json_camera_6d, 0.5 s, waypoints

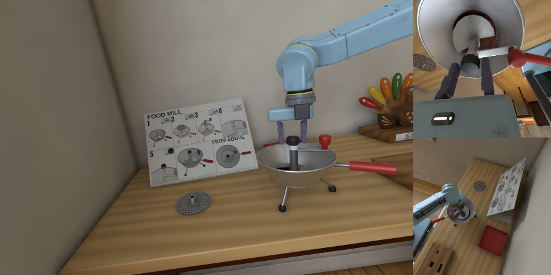R 250 0 495, 17 95 27, 93 -6 -36, 42. Camera 338, -17 -95 -26
{"arm": {"position": [0.250, 0.000, 0.495], "rotation": [0.328, -0.315, 0.891, 0.930, -0.058, -0.363], "gripper": 0.042}}

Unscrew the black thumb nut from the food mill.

{"arm": {"position": [0.236, 0.006, 0.484], "rotation": [0.962, -0.216, 0.167, 0.217, 0.237, -0.947], "gripper": 0.042}}
